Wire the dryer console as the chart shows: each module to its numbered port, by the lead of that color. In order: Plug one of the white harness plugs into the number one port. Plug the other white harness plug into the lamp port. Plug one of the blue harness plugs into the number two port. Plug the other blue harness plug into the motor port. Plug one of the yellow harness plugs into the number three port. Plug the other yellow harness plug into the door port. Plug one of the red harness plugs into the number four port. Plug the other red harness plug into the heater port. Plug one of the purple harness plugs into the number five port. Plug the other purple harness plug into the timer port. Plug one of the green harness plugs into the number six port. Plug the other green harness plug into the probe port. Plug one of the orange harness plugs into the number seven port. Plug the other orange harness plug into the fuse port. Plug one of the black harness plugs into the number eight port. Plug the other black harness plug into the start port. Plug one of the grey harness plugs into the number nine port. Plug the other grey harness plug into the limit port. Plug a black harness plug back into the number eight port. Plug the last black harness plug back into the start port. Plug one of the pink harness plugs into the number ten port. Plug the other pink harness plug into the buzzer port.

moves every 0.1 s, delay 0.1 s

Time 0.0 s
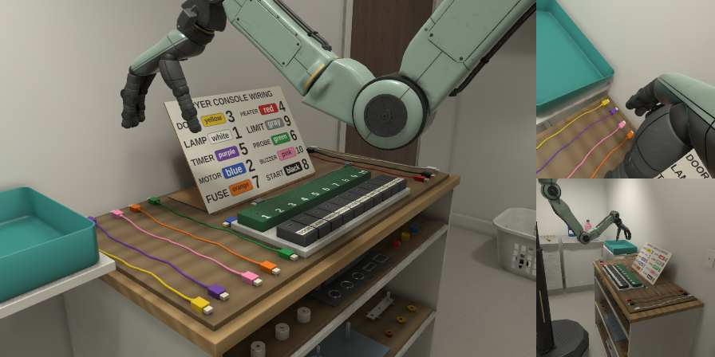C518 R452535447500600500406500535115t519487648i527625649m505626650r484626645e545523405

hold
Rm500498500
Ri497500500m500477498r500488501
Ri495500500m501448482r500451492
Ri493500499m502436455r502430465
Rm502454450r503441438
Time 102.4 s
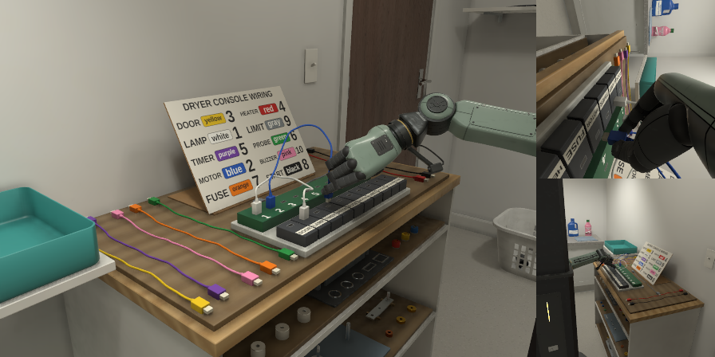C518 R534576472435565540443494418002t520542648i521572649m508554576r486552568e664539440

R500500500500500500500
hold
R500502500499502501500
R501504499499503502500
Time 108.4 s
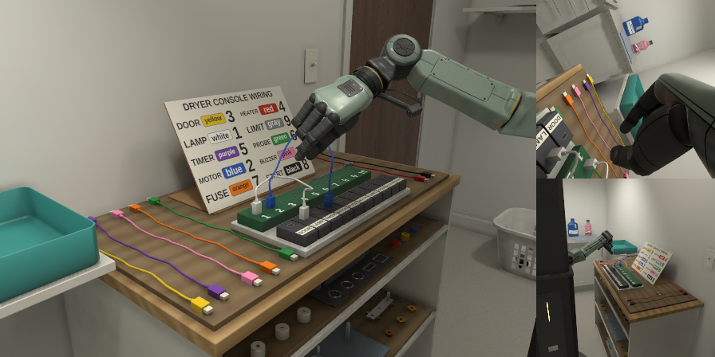C518 R517551454447584513445479419010t520535649i521578650m508552589r486549580e638534448

R466495488498501485500
R477495491499501489500
R489497495499501494500
R497498498
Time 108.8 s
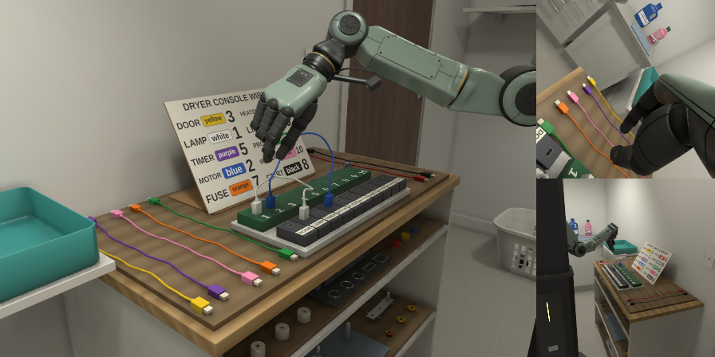C518 R503550449469594511440490420010t520535649i521578650m508552589r486549580e615523450

hold
hold
hold
hold
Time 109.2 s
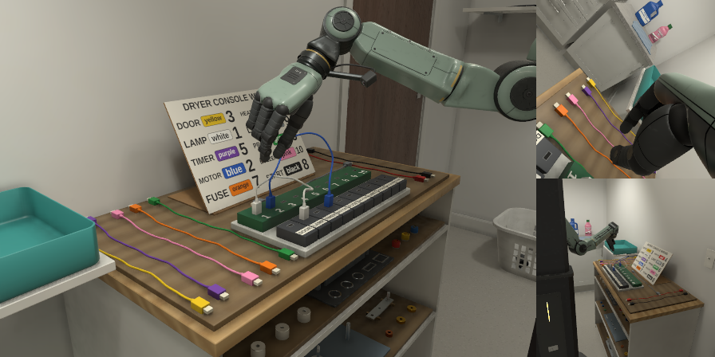C518 R502549448470595511440490421010t520535649i521578650m508552589r486549580e614522450

R500500500 B501500500
B507500500
B517500501
B529500502
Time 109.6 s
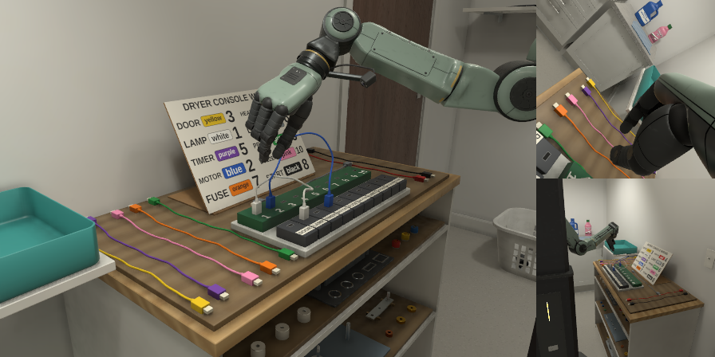C518 R502549448470595511440490421010t520535649i521578650m508552589r486549580e613522449

B540500503
B548500504
B553500504
B554500504
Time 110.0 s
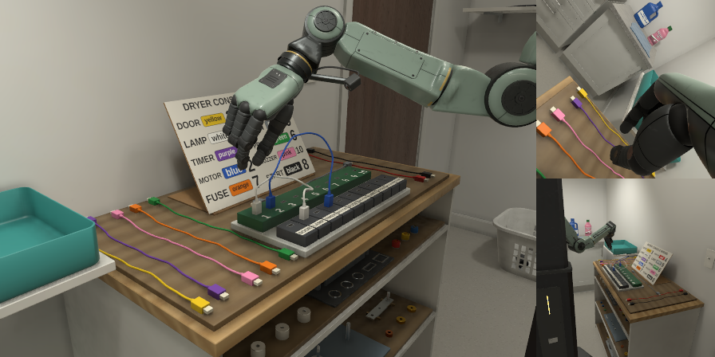C518 R491549434470595511441490420010t520535649i521578650m508552589r486549580e602522437

B553500504
B549500504
B542500503
B533500503
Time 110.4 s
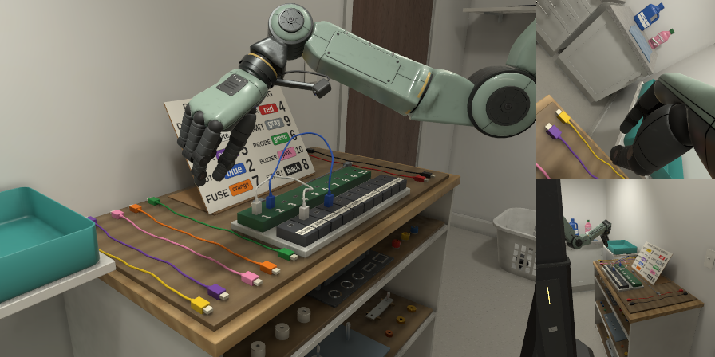C518 R476550414470595510441490420010t520535649i521578650m508552589r486549580e587522418

B522500502
hold
hold
hold
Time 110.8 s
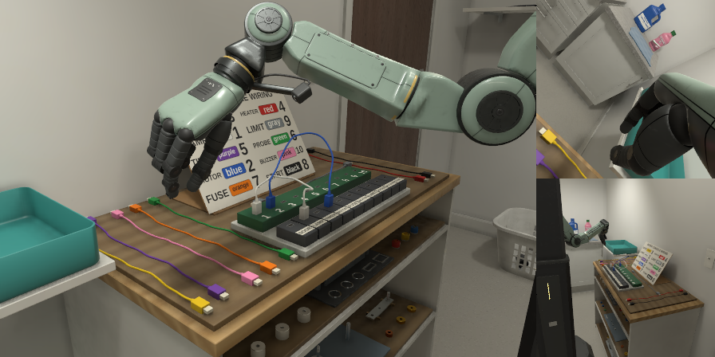C518 R469550404470595511442491419010t520535649i521578650m508552589r486549580e581522410

hold
hold
hold
hold
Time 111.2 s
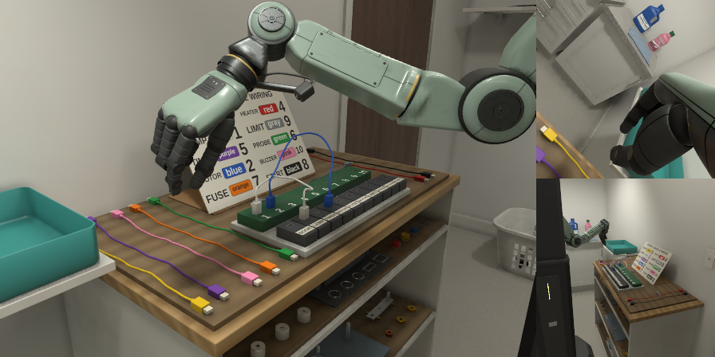C518 R470549405470595510442490419010t520535649i521578650m508552589r486549580e581522410

hold
hold
R500504500e500504500
R500512499e500511500
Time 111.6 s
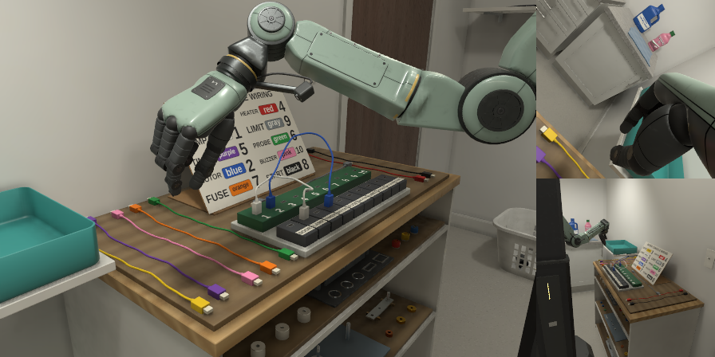C518 R470549405470595510442490419010t520535649i521578650m508552589r486549580e581522410

R500519499e500518500
R500524500e501521500
R500525501e501521500
R500521500e500520500
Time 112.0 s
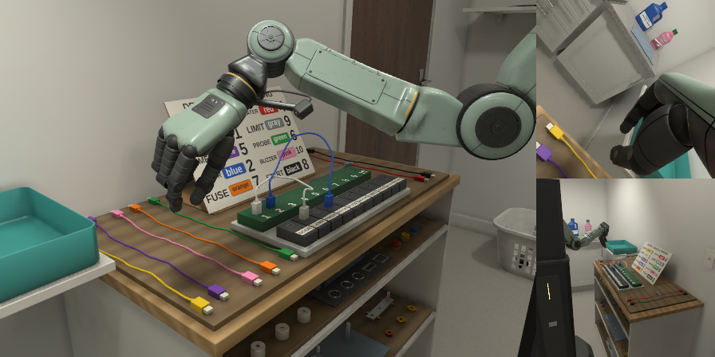C518 R470557405470595510442490419010t520535649i521578650m508552589r486549580e582529410

R500519499e500520500
R500519500e500520500
R500519500e500520500
R500517500e499520500
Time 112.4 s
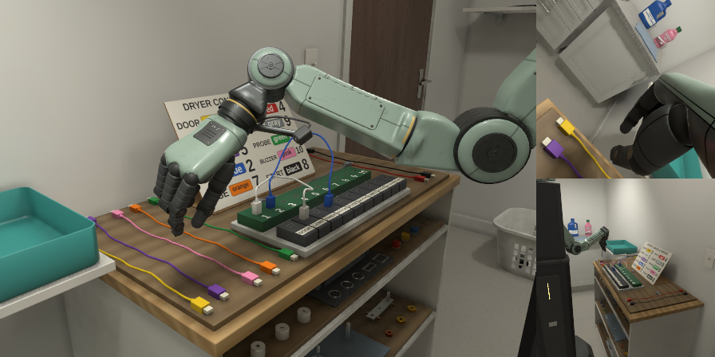C518 R470567405470595510442490419010t520535649i521578650m508552589r486549580e582538410

R500511500e499517500
hold
hold
hold
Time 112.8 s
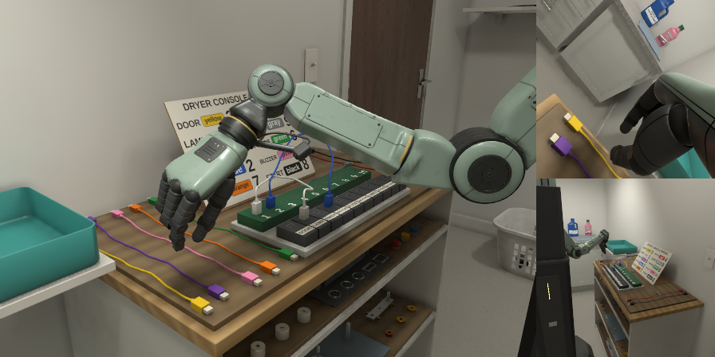C518 R470572405470595510442490419010t520535649i521578650m508552589r486549580e581544410

hold
hold
R499501498498500497500t500504500i500496500
R498502496496501494500t500506500i500494500
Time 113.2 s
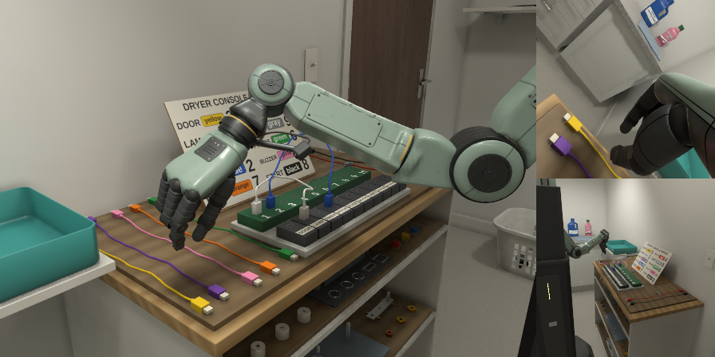C518 R470572405470595510442490419010t520536649i521577650m508552589r486549580e581544410

R496504494494501490500i500494500
R495508491491501486500t500505500i501494500
R495513491491502484500t500501499i500498499
R495517493493503484500t500509497i501491497m500500499r500500498
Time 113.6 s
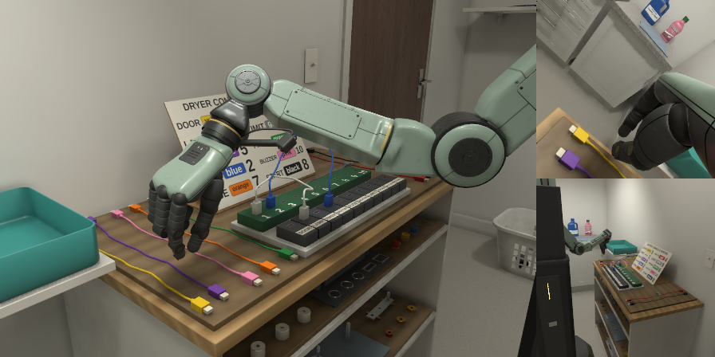C518 R469575401488599500439492421000t520542649i522570651m508552589r486549580e574539411

R496520495495503487500t500502500i500498500m501500500r500499500
R498520498497502491500t500505499i501495499m500500499r500500499
R500516500499502494500t501512496i502487495m500500497r500501497
R499510500t500498501i500502501m500500501r500500501
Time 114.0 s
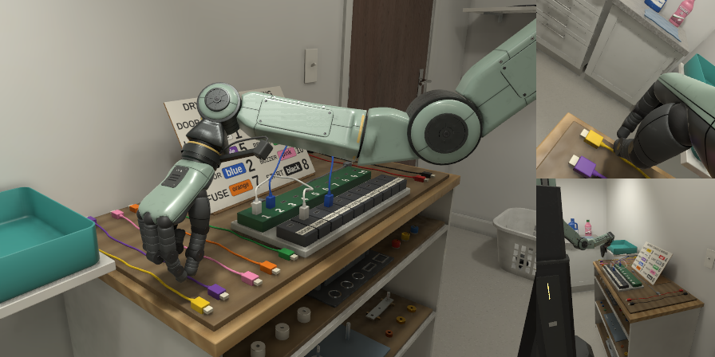C518 R468584399506600493435499424000t520547648i522564649m508552589r486548579e565530413

R500506500t500499501i500502501m500500501r500500501
R500502500500500500500i500501500m500500499r500500499
Rt500499501i500502501m500500501r500500501
hold
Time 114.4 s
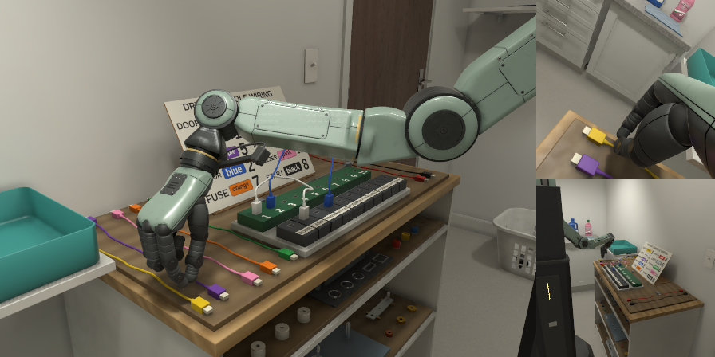C518 R468586399508599493434500425000t520547648i522565649m508552588r486549578e564529413

Ri499502501
R500505500
R501510499
R502513498
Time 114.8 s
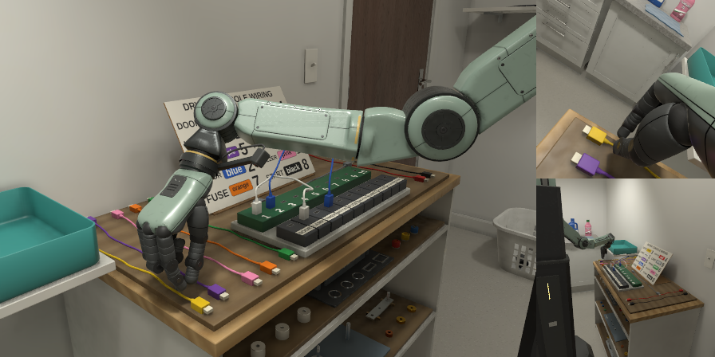C518 R468587399508599493434500424000t519545649i522567651m508552590r486548580e564529413

R504515496
R509511492
R514504488
R517500485
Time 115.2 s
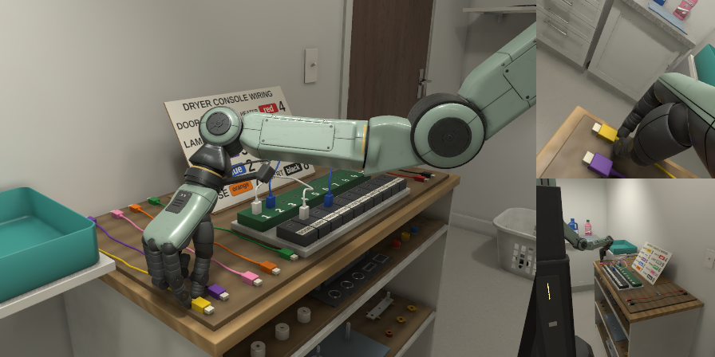C518 R471592397508599493434500425000t519545649i522567651m508552590r486548580e566531412

R519500484
R518501484
R518501484
R518501485
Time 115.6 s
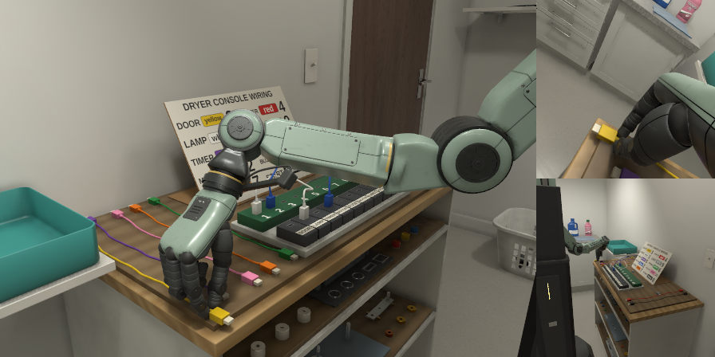C518 R479592390507600493434500425000t519545649i522567651m508552590r486548580e575539408

R517502486
R514503488
R511505490
R508505492
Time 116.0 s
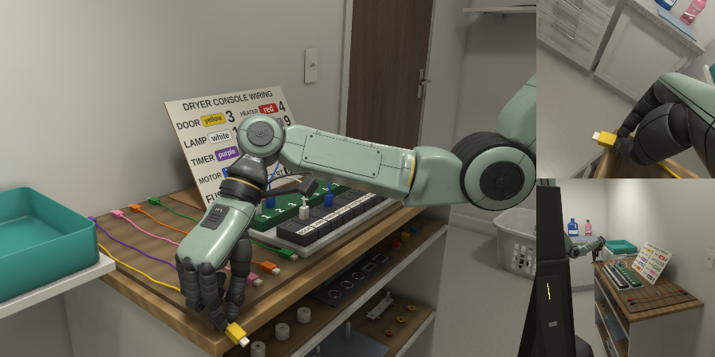C518 R486593384507600493434500425000t519545649i522567651m508552590r486548580e582545405

R505503495
R503502498
R501500499
hold
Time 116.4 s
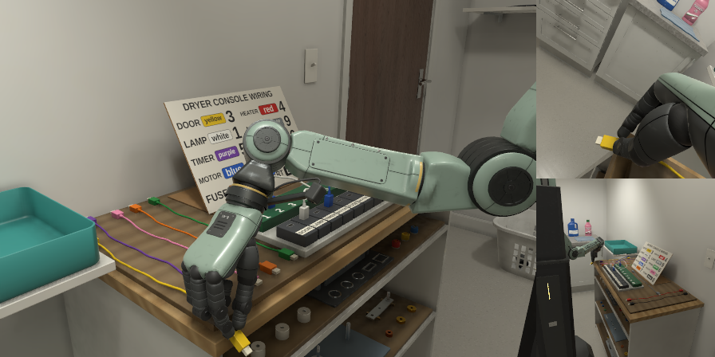C518 R488595382507599493434500425000t519545649i522567651m508552590r486548580e584547404

hold
Rt500499500
R500499500t500496500i500504500
R500498500t500493500i499507500
R500497500t500490500i499510500
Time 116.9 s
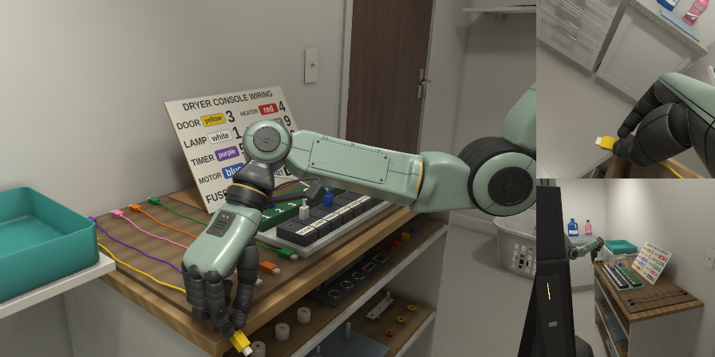C518 R487594382508599493434500424000t519543649i522569650m508552590r486548580e584547404

Rt500490500i498510500
R500499500500500499500i499507500
R502501500496500495500
R503502500492500491500
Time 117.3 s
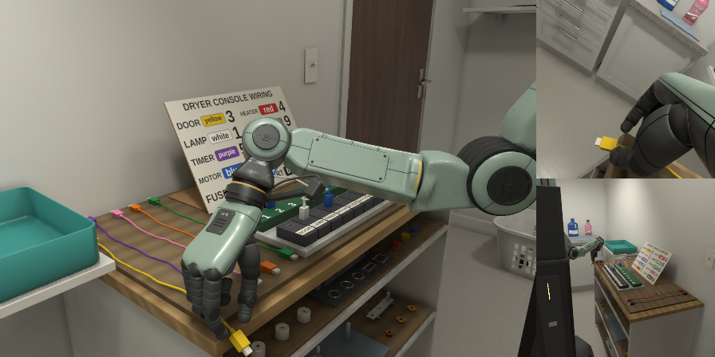C518 R488594382509599492434500424014t519533649i520580650m508552590r486548580e584546404

R503505500491500489500
R502506500491499489500
R501509501494499493500
R499510502
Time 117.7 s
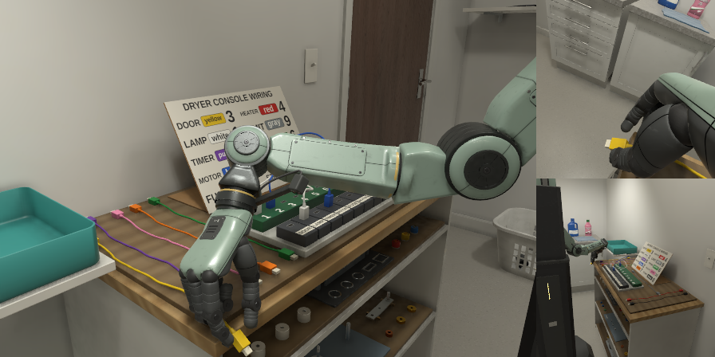C518 R489596382525595480435501424015t519532649i520580650m508552590r486548580e577542407

R498507502
R497503502
R498501502
hold
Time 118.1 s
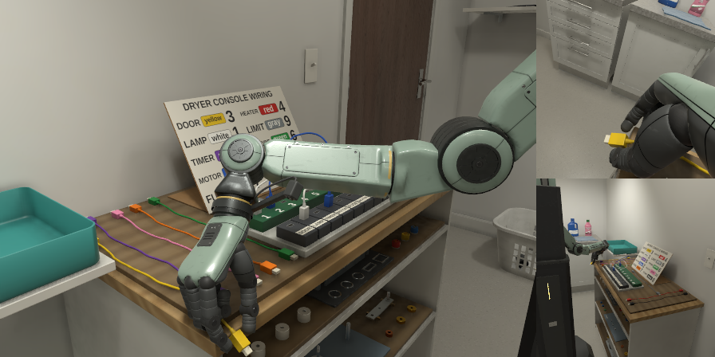C518 R489599383525594479435500424015t519532649i520580650m508552590r486548580e575540408

R500500500
Rt500499500
Rt500504500i501497500
Rt500507500i501494500
Ri501494500
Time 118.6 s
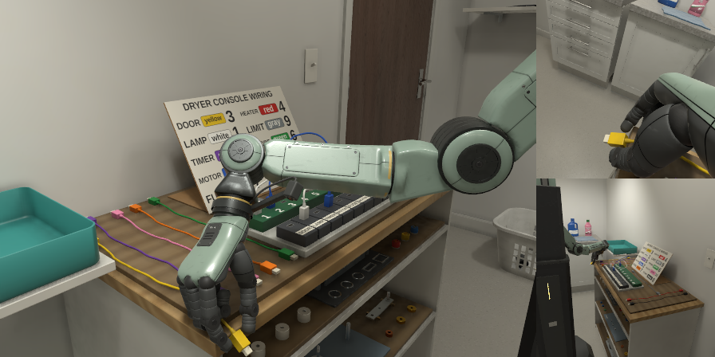C518 R488599383525595479435500424013t520534649i521579650m508552590r486548580e575540408

Rt499506500i500494500
Rt499505500i500494500
Rt500501499i500498499
Rt501513495i502487495m500500498r500500498
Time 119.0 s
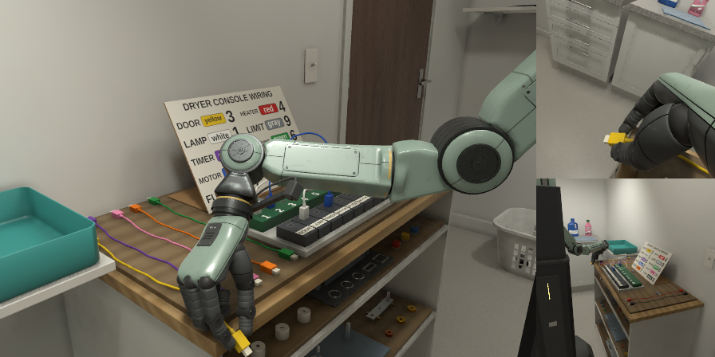C518 R488599383525595479435500424005t520539650i521574651m508552590r486548580e575540408

Rt503525490i505475490m500499496r500500496
Rt503534486i506468486
Rt502526490i504474489m500500496r500500496
Rt502518494i501481493m500500496r500500497
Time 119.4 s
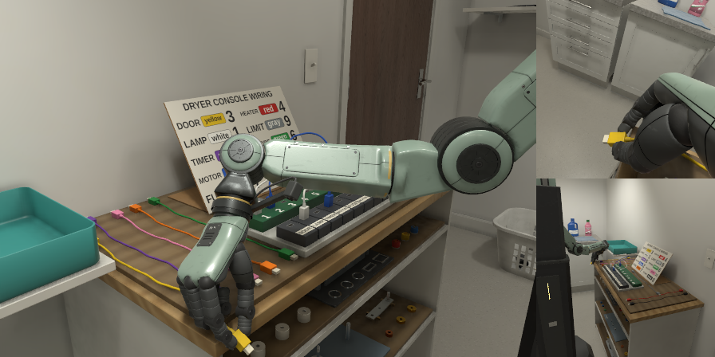C518 R488599383525595479435500424001t519542648i523572650m508551586r487548576e575540408

Rt502513496i501485495m500500496r500500497
Rm500500496r500501497
Rt502514496m500500496r500501497
R500498500
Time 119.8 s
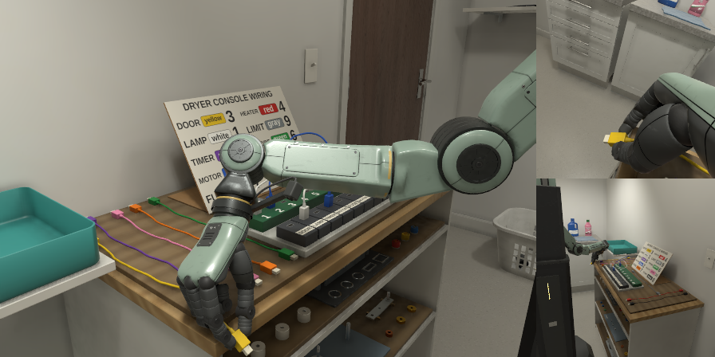C518 R488599383525595479435500424002t520541648i521572650m508552581r486549572e575540408

R500494500500500502500m500500496r500501497
R501488499500499504500
R504482498499498505500
R508476496499498508500m500502499r500501498
